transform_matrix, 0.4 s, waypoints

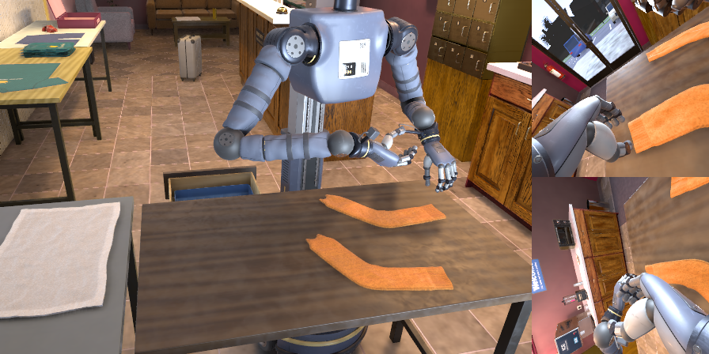R 363 18 400, -19 95 25, 59 31 -74, 44, tips 15 17 124, 21 77 125, 4 76 125, -12 77 122, -27 79 109. L 379 164 226, 9 -2 -100, -99 14 -9, 36, tips 15 -21 125, 21 -72 125, 4 -73 125, -12 -73 122, -27 -75 109. Base. Camera 1184 -951 885, -76 46 -46, 50 86 2
right matrix: 0.782 0.594 -0.186 0.363 -0.011 0.313 0.950 0.018 0.623 -0.741 0.251 0.400; gripper: 0.044; thumb: 0.015 0.017 0.124; index: 0.021 0.077 0.125; middle: 0.004 0.076 0.125; ring: -0.012 0.077 0.122; little: -0.027 0.079 0.109
left matrix: -0.142 -0.986 0.087 0.379 -0.990 0.141 -0.016 0.164 0.004 -0.088 -0.996 0.226; gripper: 0.036; thumb: 0.015 -0.021 0.125; index: 0.021 -0.072 0.125; middle: 0.004 -0.073 0.125; ring: -0.012 -0.073 0.122; little: -0.027 -0.075 0.109
base: 0.000 0.000 0.000

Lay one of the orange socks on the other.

right matrix: 0.872 0.008 0.489 0.355 -0.374 0.656 0.656 0.009 -0.315 -0.755 0.575 0.400; middle: 0.004 0.077 0.125
left matrix: -0.142 -0.986 0.087 0.379 -0.990 0.141 -0.016 0.164 0.004 -0.089 -0.996 0.226; thumb: 0.015 -0.022 0.125; index: 0.021 -0.072 0.126; middle: 0.004 -0.073 0.126; little: -0.027 -0.075 0.110
